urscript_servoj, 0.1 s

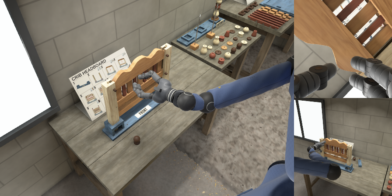R joints 72 60 -99 132 28 -56 -68, 796 -167 1102, 95 24 -19, -31 68 -66, 20, tips 0 -22 177, 15 21 178, -15 21 178. Torso joints 729. Base. Camera 105 282 1889, 55 -39 -74, -57 -82 1
servoj([1.2579, 1.0433, -1.7275, 2.3111, 0.4856, -0.9722, -1.1910])
rq_move(221)
set_thumb([0.000, -0.022, 0.177])
set_index([0.015, 0.021, 0.178])
set_middle([-0.015, 0.021, 0.178])
set_torso([0.729])
set_base([0.000, 0.000, 0.0000])

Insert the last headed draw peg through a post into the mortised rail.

servoj([1.3982, 1.1739, -1.7046, 2.3299, 0.0810, -0.8978, -0.8178])
rq_move(220)
set_index([0.015, 0.022, 0.178])
set_torso([0.730])
set_base([0.000, 0.000, -0.0007])
